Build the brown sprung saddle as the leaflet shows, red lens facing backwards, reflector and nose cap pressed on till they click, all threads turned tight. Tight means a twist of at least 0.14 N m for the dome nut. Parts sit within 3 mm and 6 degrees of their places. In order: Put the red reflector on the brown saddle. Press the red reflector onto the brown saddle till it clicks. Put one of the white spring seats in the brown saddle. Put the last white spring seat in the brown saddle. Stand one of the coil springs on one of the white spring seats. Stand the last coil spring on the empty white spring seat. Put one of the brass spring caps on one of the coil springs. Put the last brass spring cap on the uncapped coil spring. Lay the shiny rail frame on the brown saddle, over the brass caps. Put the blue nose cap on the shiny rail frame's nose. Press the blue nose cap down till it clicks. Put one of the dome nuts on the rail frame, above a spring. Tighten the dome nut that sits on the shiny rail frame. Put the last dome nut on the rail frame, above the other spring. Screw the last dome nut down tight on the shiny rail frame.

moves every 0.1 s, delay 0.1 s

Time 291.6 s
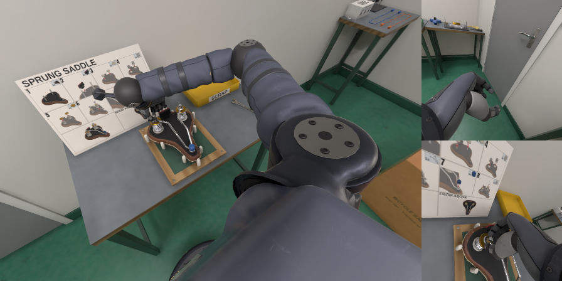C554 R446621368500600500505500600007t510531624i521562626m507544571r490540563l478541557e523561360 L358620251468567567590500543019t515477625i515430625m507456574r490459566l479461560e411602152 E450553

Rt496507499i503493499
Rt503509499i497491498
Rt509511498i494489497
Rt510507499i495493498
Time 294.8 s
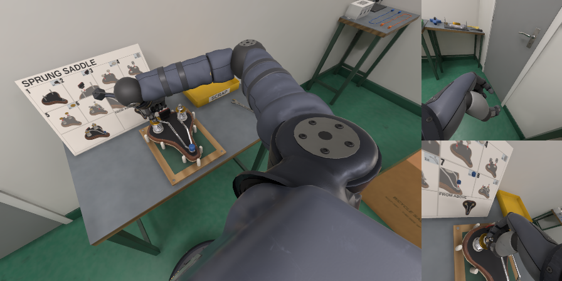C554 R446621368500600500505500600001t513535624i517558626m507544571r490540563l478541557e523561360 L358620251468567567590500543019t515477625i515430625m507456574r490459566l479461560e411602152 E450553

Rt503499500i499502500
Rt502496500i499505500
Rt500495500i500504500
Rt496497500i504502500
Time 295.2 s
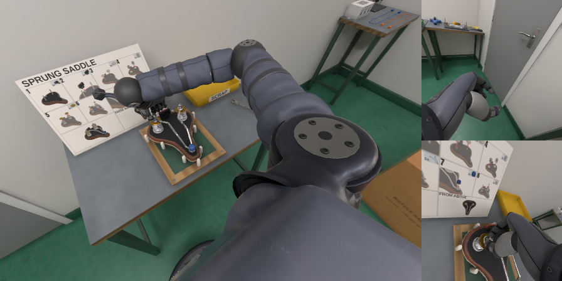C554 R446621368500600500505500600004t516533624i515561626m507544571r490540563l478541557e523561360 L358620251468567567590500543019t515477625i515430625m507456574r490459566l479461560e411602152 E450553

R500500500t491501500i509499500
Rt489505500i511496500
Rt491507500i508494500
Rt498508499i503493499
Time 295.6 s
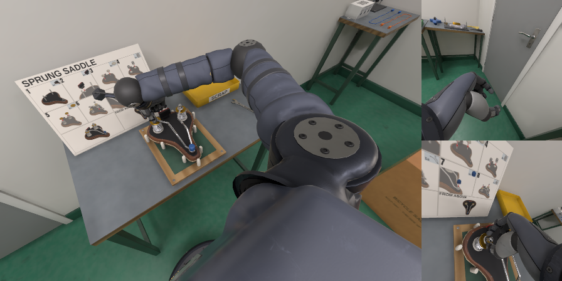C554 R446621368500600500505500600003t506533624i526560626m507544571r490540563l478541557e523561360 L358620251468567567590500543019t515477625i515430625m507456574r490459566l479461560e411602152 E450553

Rt505509499i497490498
Rt509510498i494489496
Rt510507499i495493498
hold
